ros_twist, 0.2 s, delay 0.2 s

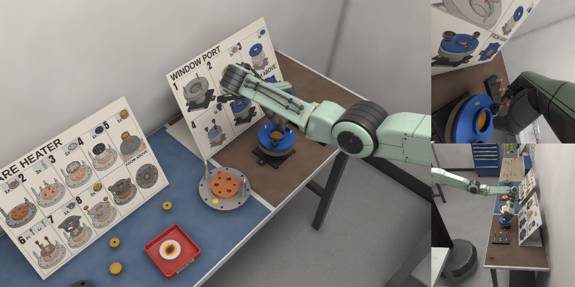R 712 55 1001, -49 -27 -83, 48 -88 0, 23, tips 20 27 149, 20 85 150, 8 53 89, -13 48 80. Camera 90 686 1899, 55 -34 -76, -53 -85 0

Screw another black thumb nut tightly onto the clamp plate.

twist: {linear: {x: 0.000, y: 0.000, z: -0.023}, angular: {x: 0.00, y: 0.00, z: 0.00}}
gripper: {position: 0.023}
thumb: {thumb_x: 0.000, thumb_y: 0.000, thumb_z: 0.000}
index: {index_x: 0.000, index_y: 0.000, index_z: 0.000}
middle: {middle_x: 0.000, middle_y: 0.000, middle_z: 0.000}
ring: {ring_x: 0.000, ring_y: 0.000, ring_z: 0.000}
